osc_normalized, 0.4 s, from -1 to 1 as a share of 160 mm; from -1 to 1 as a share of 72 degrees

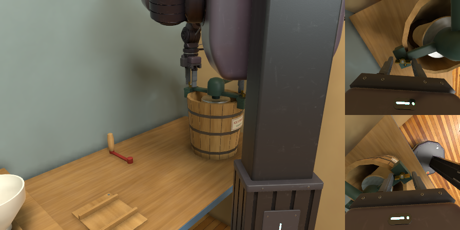R 384 -66 288, 0 0 -100, -97 -25 0, 52. L 559 128 287, 0 0 -100, -94 -34 0, 52. Base. Camera -645 242 573, 94 -2 -34, -3 -100 -2

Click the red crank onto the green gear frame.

[0.014, -0.028, 0.066, 0.000, 0.001, -0.011, 0.06, -0.004, 0.018, 0.090, 0.003, -0.005, 0.045, 0.06, 0.000, 0.000, 0.000]
